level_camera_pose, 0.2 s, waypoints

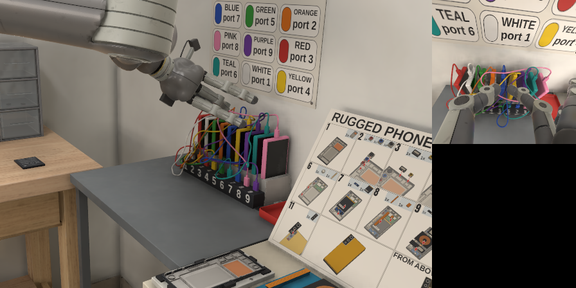R 15 256 1183, 70 54 47, 59 -5 -81, 12, tips 0 -19 176, 30 125 157, 0 16 178, -30 124 158. Base. Camera 473, 1 29 96, 100 -4 0
R504564546570554547559495419012t500500500i500500500m500500500r500500500 B500500500

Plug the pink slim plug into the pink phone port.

R508565548570554547559495419011t500500499m500501500r500501499
